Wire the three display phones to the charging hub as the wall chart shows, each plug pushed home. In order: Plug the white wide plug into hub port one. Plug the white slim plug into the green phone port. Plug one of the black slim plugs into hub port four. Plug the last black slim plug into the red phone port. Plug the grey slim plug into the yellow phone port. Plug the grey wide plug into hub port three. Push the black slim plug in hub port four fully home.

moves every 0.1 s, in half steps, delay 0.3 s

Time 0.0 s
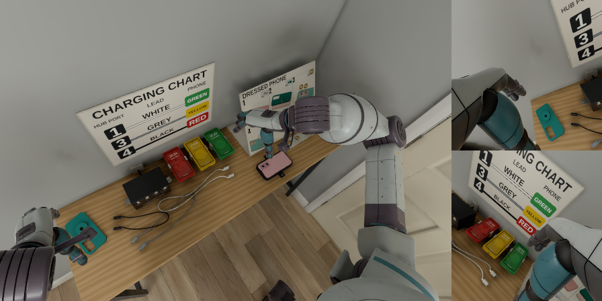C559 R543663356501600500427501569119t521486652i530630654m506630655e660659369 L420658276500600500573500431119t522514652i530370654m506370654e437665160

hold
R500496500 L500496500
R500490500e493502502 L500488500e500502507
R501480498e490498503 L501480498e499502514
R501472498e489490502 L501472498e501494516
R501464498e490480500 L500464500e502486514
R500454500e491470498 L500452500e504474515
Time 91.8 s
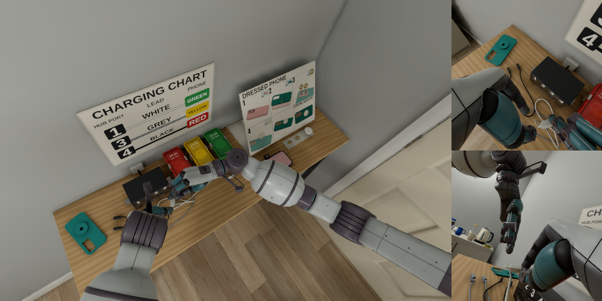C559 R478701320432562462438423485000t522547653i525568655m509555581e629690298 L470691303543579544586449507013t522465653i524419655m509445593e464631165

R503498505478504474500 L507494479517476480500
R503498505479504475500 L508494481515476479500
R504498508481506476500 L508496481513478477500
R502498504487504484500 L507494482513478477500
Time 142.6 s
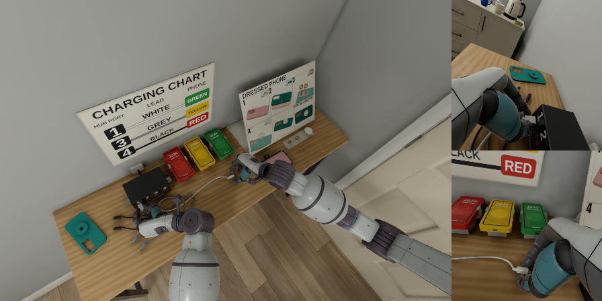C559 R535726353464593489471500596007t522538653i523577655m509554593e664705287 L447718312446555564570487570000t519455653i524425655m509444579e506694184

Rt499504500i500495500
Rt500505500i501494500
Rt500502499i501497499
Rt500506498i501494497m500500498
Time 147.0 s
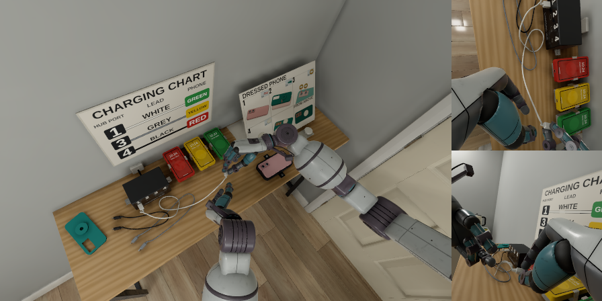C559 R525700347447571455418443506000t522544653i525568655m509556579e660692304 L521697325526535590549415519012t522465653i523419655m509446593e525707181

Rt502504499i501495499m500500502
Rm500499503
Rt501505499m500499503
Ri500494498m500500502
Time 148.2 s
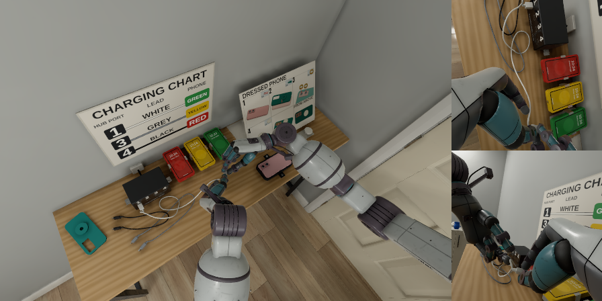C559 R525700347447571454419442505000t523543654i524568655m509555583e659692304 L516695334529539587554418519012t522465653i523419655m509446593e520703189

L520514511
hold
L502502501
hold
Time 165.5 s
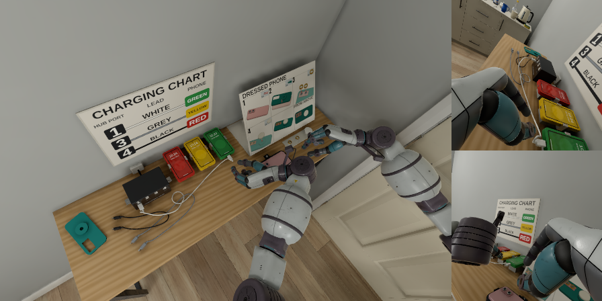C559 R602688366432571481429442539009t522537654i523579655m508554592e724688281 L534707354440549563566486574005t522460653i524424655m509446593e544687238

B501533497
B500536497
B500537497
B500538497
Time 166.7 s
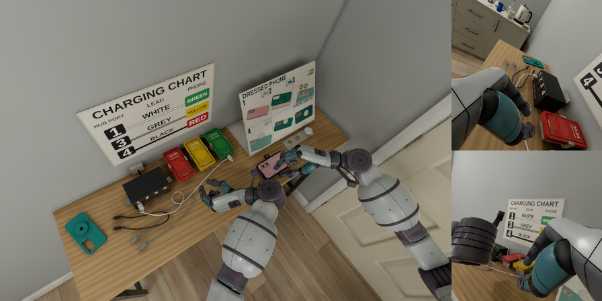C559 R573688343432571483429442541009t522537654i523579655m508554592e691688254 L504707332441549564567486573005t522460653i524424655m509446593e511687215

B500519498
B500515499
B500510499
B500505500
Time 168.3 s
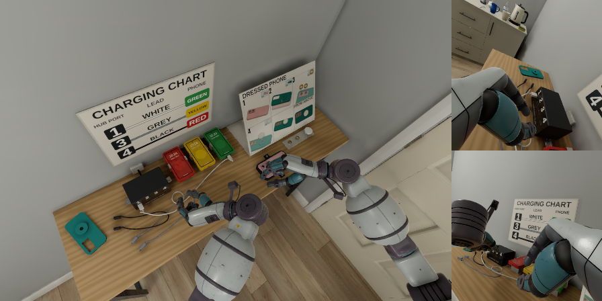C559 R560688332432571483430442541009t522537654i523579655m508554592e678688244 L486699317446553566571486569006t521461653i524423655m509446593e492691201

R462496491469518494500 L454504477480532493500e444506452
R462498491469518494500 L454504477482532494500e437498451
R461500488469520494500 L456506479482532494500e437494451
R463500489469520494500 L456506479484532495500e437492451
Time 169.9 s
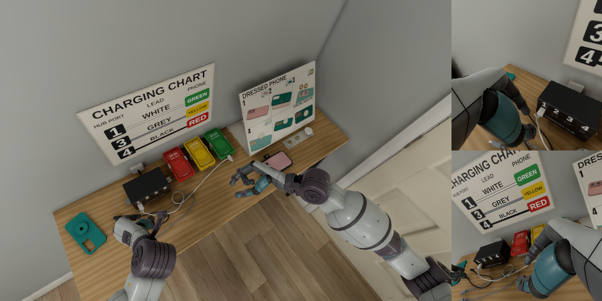C559 R531688323425558467466509594012t522535653i523581655m508554593e673684254 L452702299512586549599493488009t521463653i524421655m509446593e448686160

R463500486476528499500 L456506481496536502500
R462500484477528500500 L459510481498536503500
R462500484477528500500 L457510480498538503500e463462459
R462500484477530500500 L457514480499538504500e466462462
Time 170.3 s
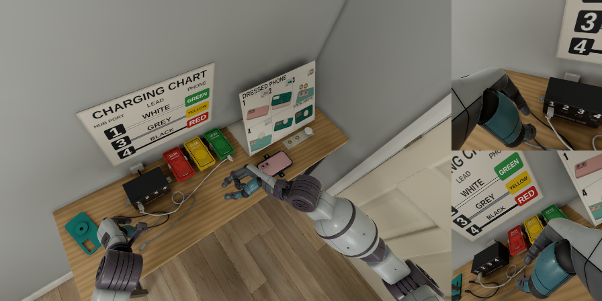C559 R523688321420553473486527595012t522535653i523581655m508554593e662692252 L443704294524589539592492462009t521463653i524421655m509446593e439679151

R462498484478530499500 L456514481500536503500e471466465
R462500484480530500500 L459518481500536503500e475470470
R462502484479530501500 L457520480502536504500
R461500482480532503500 L459522481502538504500
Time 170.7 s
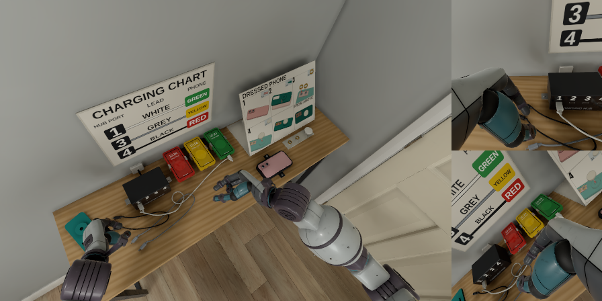C559 R515687318414548482505543590012t522535653i523581655m508554593e649700249 L435706290530591529579494439009t521463653i524421655m509446593e431671143

R461498482482532501500 L459522481502536504500
R461500482482532501500e422518483 L459522481504534505500
R461502482482532501500e422516483 L463524482504532505500
R459502484483534502500e419514478 L479516489503520502500
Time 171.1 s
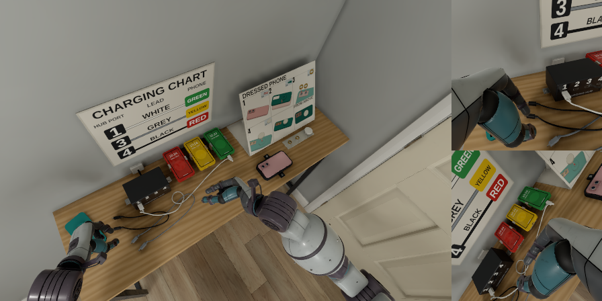C559 R507687315411545495524557579012t522535653i523581655m508554593e633706245 L427710286533592521560497420009t521463653i524421655m509446593e427665137

R461500485486532502500
R476500489492520501500
L500500500500500500500
hold
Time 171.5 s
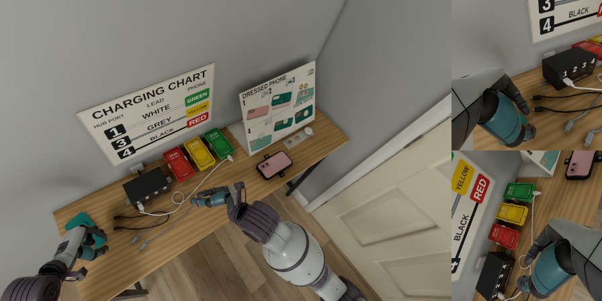C559 R499687313411544511540567563012t522535653i523581655m508554593e617710241 L420714282534593516541500409009t521463653i524421655m509446593e425663135

hold
hold
R498500499
R497498498
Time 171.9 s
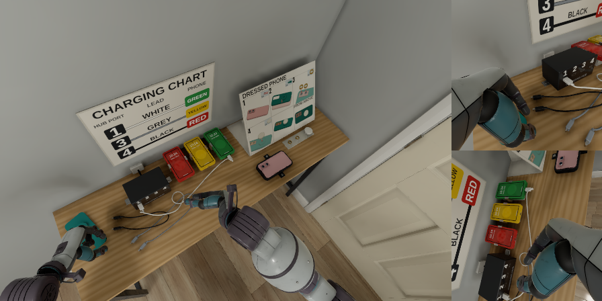C559 R496687311412544517545569557012t522535653i523581655m508554593e610711238 L420714282534593516541501409009t521463653i524421655m509446593e425662135

hold
hold
R501500498
hold
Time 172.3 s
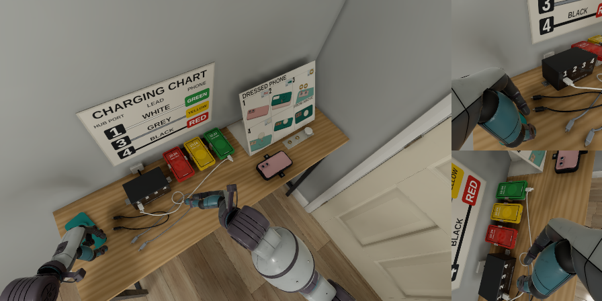C559 R496687311412544517545569557012t522535653i523581655m508554593e610711238 L420714282534593516541501409009t521463653i524421655m509446593e425662135

hold
L503512525
L508524549
L512530560
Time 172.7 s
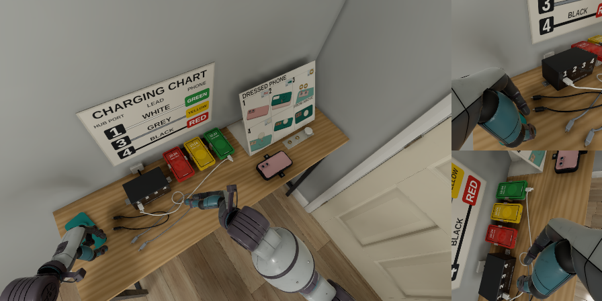C559 R496687311412544517545569557012t522535653i523581655m508554593e610711238 L420714282534593516541501409009t521463653i524421655m509446593e425662135

L510528553
L508528536
L504528518
L500528507
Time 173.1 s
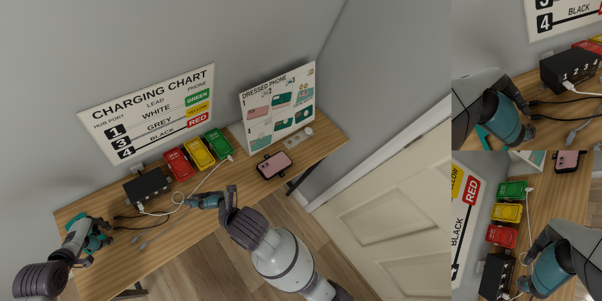C559 R496687311412544517545569557012t522535653i523581655m508554593e610711238 L421718291535593516541500409009t521463653i524421655m509446593e427665144

L499528502
L502518501
L503514500
hold
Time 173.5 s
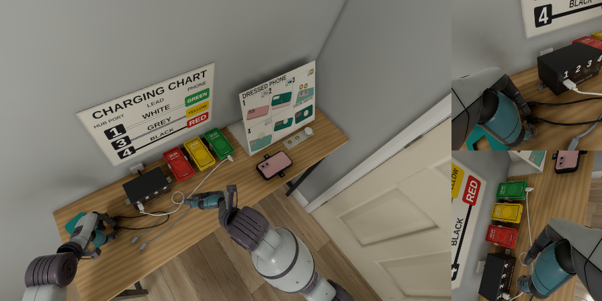C559 R496687311412544517545569557012t522535653i523581655m508554593e610711238 L422724295534593516541500409009t521463653i524421655m509446593e430668149

Lt499500500
R498500503
L504508501
L506504502t499498500i500502500
L504504501t499496500i500505500
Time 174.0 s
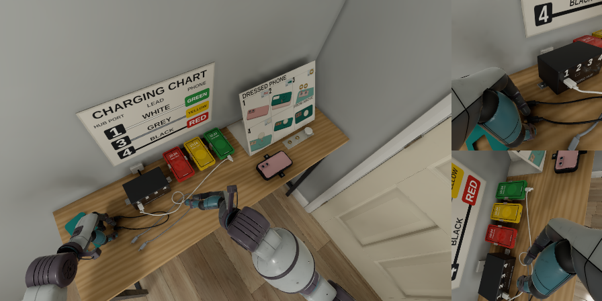C559 R496687311412544517545569557012t522535653i523581655m508554593e610711238 L422724295534593515541500409009t522463653i524421655m509446593e430668150

Lt500496500
Lt500495500i500505500
Lt500495500i500505500
Lt500495500i501505500
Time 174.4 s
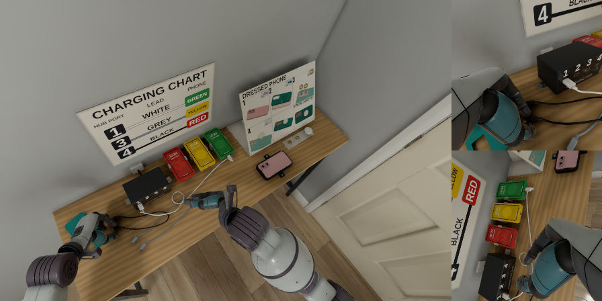C559 R496687311412544517545569557012t522535653i523581655m508554593e610711238 L422724295534593515541500409006t521461653i524424655m509446593e430668150

Lt500494500i501506500
L502504501t500494500i501506500
Lt500496499i500503499
Lt500494497i501506497m500500498
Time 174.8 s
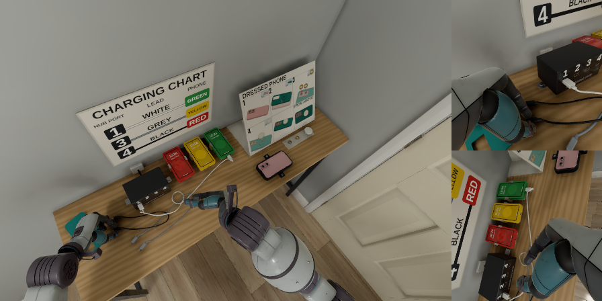C559 R496687311412544517545569557012t522535653i523581655m508554593e610711238 L422724295534593516541500409000t522458654i524430655m509446593e430668149

Lt501490496i502509496m500501496
Lt501489496i502509496
Lt501488497i502510497m500500496
Lm500500496
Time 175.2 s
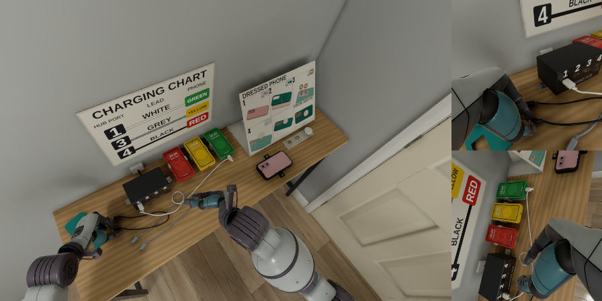C559 R496687311412544517545569557012t522535653i523581655m508554593e610711238 L422724295534593516541500409000t522457654i524432656m509446592e430668149

Lm500500496
Li501511496m500500496
hold
R498502499 L500500500m500500496
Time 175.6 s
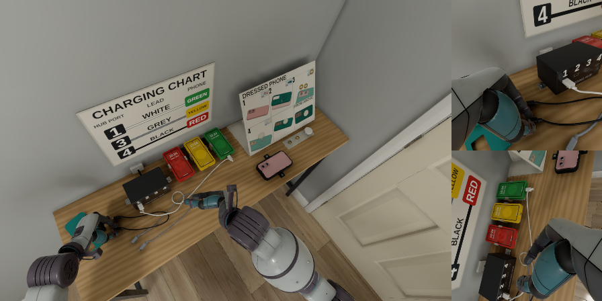C559 R496686311412544517545569557012t522535653i523581655m508554593e610711238 L423724295534593516541500409000t522455653i525431656m509446586e430668149

R490502490496500502500 L500484500502502501500
R483500479492500504500 L500460500503504500500t501491498i501509497m500499497
R478498473492500504500e496498505 L498434499507510498500t501494499i501506498e482474494
R478500470494500505500e510492520 L498422499510516497500t501495499m500499501e480470493
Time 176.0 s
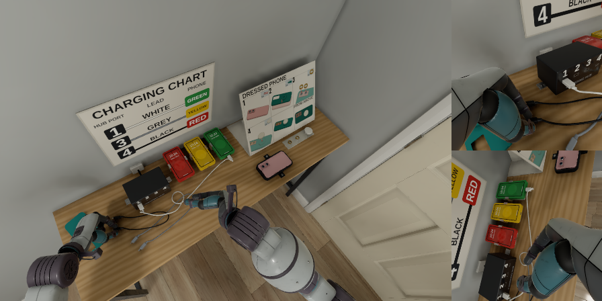C559 R496687311412544517545569557012t522535653i523581655m508554593e610711238 L423724295534593516541500409000t522455653i525431655m509446582e430668149

R478502473491500505500e504496511 L507426500512522497500t501494498m500500502
R480504474491498505500e489502494 L519442502515526494500t501493498i501507498
R478502473491498505500e485504491 L528462504518528493500t501492498i501508498
R476502472491500505500e495498504 L535476504520528493500t501491497i501509497m500499499
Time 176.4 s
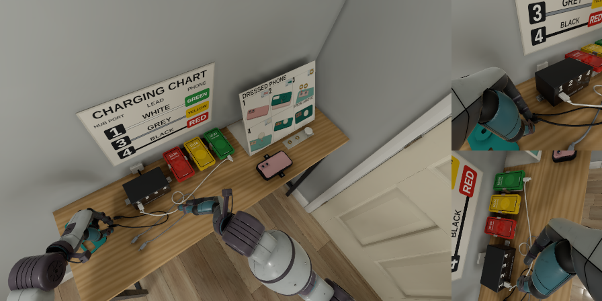C559 R491686305410541515543574553012t522535653i523581655m508554593e609710239 L423710295536591518533506406000t521456654i525431655m509445580e427664148

R478500473492500504500e502492517 L540486503520528493500t501490497i501510496m500499498
R480500474492500504500e499494512 L540486503520528493500i502511496
R480502474491498505500 L544488506522528494500t502489497m500500498
R480504474491498505500 L542490505524528496500
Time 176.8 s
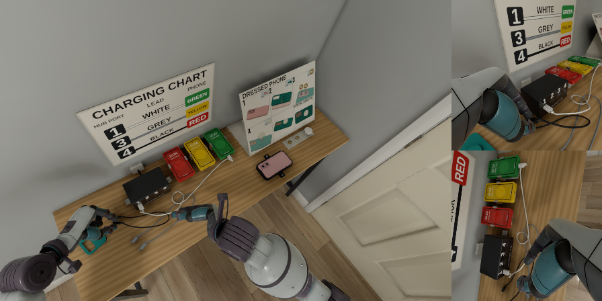C559 R486687299409539512540579547012t522535653i523581655m508554593e607711238 L429702296543587522514518402000t521456653i524431655m509444581e427664147

R479506479492500504500 L539488505524526496500
R479512481493500502500 L541488506525524494500
R480520487 L542488505525524494500
R480526493496500502500 L542488505525524494500
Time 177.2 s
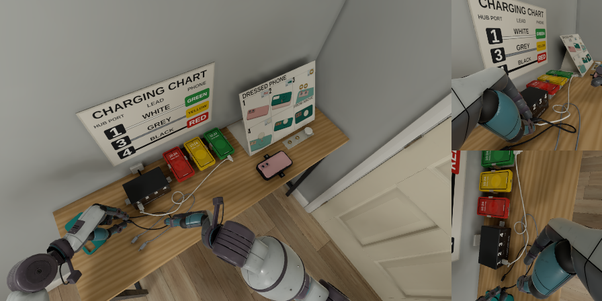C559 R482687295407536510537582543012t522535653i523581655m508554593e605711238 L438700297550583526497531405000t521455653i525431655m509444579e432670149

R482532501 L539488505525522494500
R483536502 L536492505524520496500
R490526503 L523496503515512497500
R496508502499500502500e506500502
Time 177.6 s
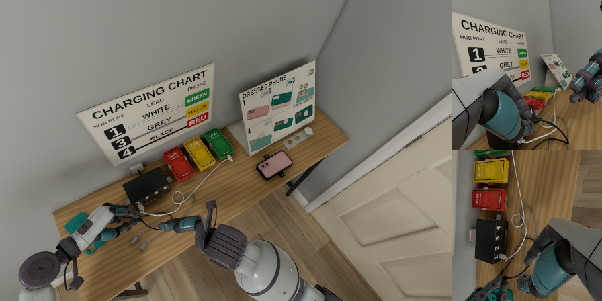C559 R477691292407535508535585540012t522535653i523581655m508554593e602712235 L447696298558575531481550416000t521455653i525431655m509444579e438677153

R500500500 Lt502493498i501508498
Lt501495499i500505499m500500501
Lm500501503
L500500500i501506498m500501504
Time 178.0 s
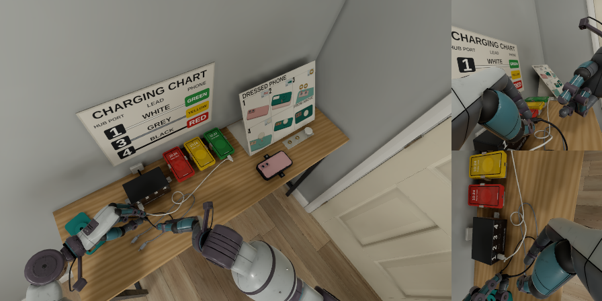C559 R475695292406534508535585539012t522535653i523581655m508554593e602712234 L451695299562571534476558422000t521455653i525431655m509444579e442681155

R500500503
hold
R502500501
hold
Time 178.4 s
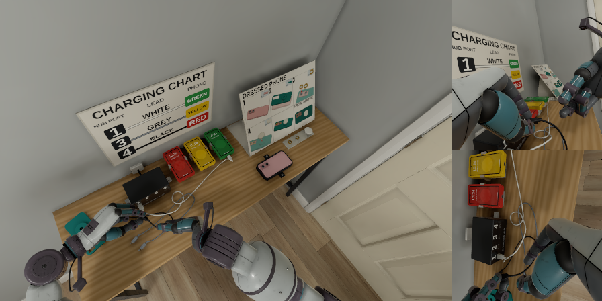C559 R475695292406534508535585539012t522535653i523581655m508554593e603712234 L452695299562571534476558422000t522456654i524431656m509445582e442681156

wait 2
R483490519511496496500
R463480535519492492500
R450484535516492492500
R450500522509496495500
